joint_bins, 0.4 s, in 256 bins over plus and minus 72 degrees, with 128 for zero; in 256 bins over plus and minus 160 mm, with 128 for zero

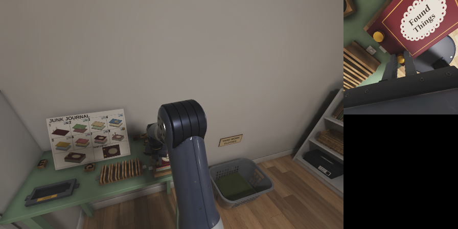R joints 1 37 88 0 55 -150, 517 -6 75, 1 0 -100, -51 -86 -1, 17. Torso joints 498. Base. Camera 24 118 696, 78 -33 -53, -39 -92 0

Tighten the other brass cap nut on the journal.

128 128 128 128 127 219 1 128 128 128 128
